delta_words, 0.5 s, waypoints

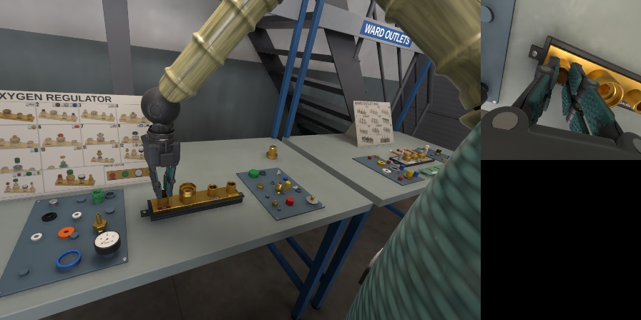R -168 373 510, 0 100 -1, 84 1 54, 16. Camera 1334, 6 45 89, 99 -14 0

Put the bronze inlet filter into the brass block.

R right 1 down 5 near 1 tipaway 0 close 6
